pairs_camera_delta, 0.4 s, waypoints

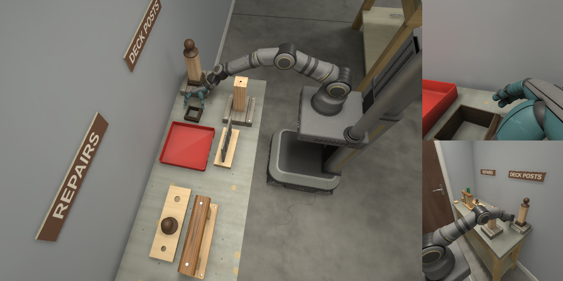R -87 -180 1275, -16 93 32, -95 -23 19, 81, tips 13 -10 103, 18 89 104, 3 90 105. Base. Camera 1879, -8 -45 -89

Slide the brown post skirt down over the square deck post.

position x=-2 y=+25 z=+19 rotation rx=-0.4 ry=+0.0 rz=-0.4 thumb thumb_x=+0 thumb_y=-1 thumb_z=+0 index index_x=+0 index_y=+0 index_z=+0 middle middle_x=+0 middle_y=+0 middle_z=+0
